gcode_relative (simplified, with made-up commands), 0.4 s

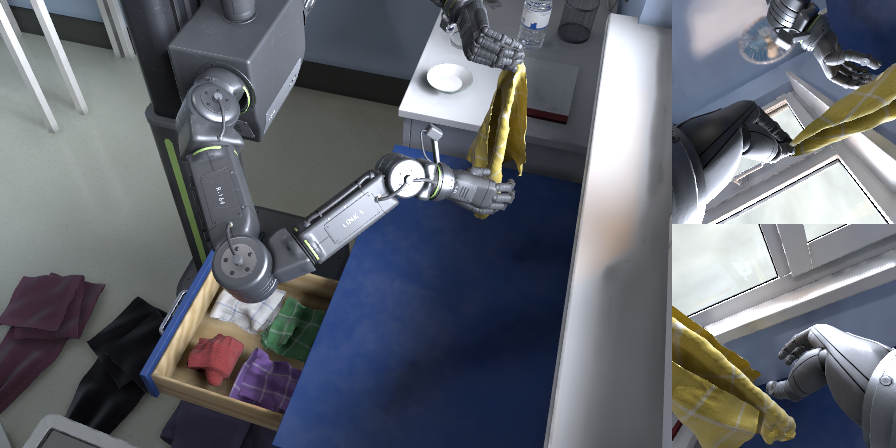R 592 -141 360, 35 81 -47, 92 -39 0, 34, tips 13 16 105, 18 63 105, 3 63 105, -11 63 102, -23 64 92. L 574 -69 552, 94 -13 -31, 14 99 0, 0, tips 12 -35 105, 16 -42 105, 2 -38 106, -10 -38 102, -23 -40 91. Base. Camera 606 -992 1217, -23 60 -77, 95 32 -3

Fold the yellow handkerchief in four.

T1 G91 G1 X23.0 Y19.2 Z-7.5 A-0.4 B-0.1 C10.6 S34.3
